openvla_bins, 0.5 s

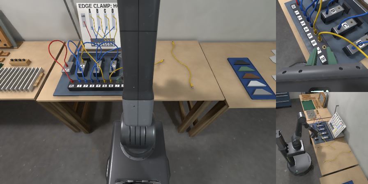R -104 -85 751, -57 16 80, 43 -77 46, 26. Base. Head 0 55. Camera 1514, 0 -57 -82

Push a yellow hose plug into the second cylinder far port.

181 110 136 130 158 62 60 128 128 128 128 128
